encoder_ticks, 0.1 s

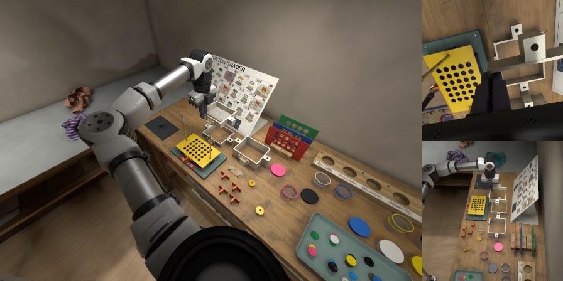R joints -57 98 85 84 82 96 -85, 796 141 154, 0 0 -100, 83 -55 0, 3. Torso joints 602. Base. Head 10 47. Camera 249 13 593, 67 11 -73, 17 -99 0
1402,3163,3014,3006,2986,3138,1084,3,602,0,0,2048,2158,2584

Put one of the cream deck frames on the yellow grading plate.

1339,3198,2972,3059,2944,3174,1082,0,602,0,0,2048,2160,2583
